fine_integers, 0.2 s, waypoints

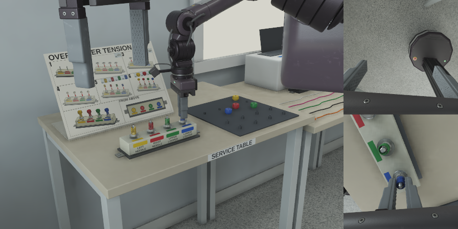R 469 -209 929, 0 0 -100, 67 -74 0, 14. L 286 394 1221, 0 0 -100, 0 -100 0, 110. Base. Camera 37 742 1308, 42 -84 -34, -90 -43 -3
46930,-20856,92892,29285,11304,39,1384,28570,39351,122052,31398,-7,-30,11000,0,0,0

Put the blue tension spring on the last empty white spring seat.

46937,-20852,92867,29282,11300,51,3884,28568,39328,122062,31405,-7,-12,11000,7,1,0
